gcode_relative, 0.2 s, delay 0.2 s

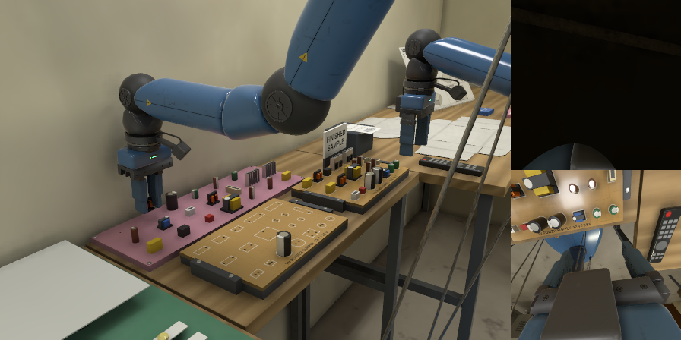R 231 -250 93, 0 0 -100, 0 -100 0, 94. L 592 251 41, 9 0 -100, 0 -100 0, 25. Camera -67 723 382, 59 -74 -34, -79 -61 -4

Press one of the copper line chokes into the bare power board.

T2 G91 G1 X-50.1 Y-3.3 Z5.3 A0.0 B0.0 C0.0 S15.0
